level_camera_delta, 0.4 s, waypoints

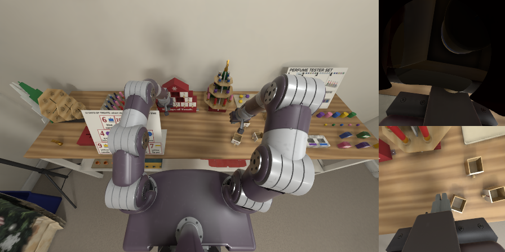R 269 635 447, -1 94 35, 100 1 1, 3. L -154 703 609, 0 94 33, 100 0 -1, 3. Base. Head 0 57. Camera 788, 0 84 54, 100 0 0

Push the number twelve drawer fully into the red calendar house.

R500501501500500500503 L500471495500500500503 B500500500
